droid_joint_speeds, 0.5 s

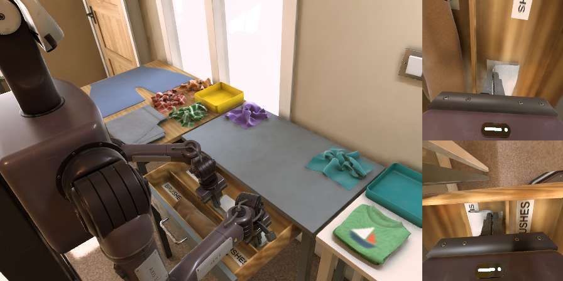R joints -2 5 -13 89 -14 -78 -63, 457 -156 711, 14 0 -99, -99 -1 -14, 2. L joints 20 15 -41 78 -55 -67 2, 460 70 711, 16 0 -99, 99 1 16, 3. Torso joints 762. Base. Camera 23 -614 1613, 44 67 -59, 79 -60 -10

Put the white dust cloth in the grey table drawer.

[-0.02, -0.01, 0.02, 0.02, -0.01, 0.03, -0.01, 0.90, -0.01, 0.03, -0.03, 0.03, 0.04, 0.01, 0.00, 0.93, 0.000, 0.000, 0.000, 0.000]
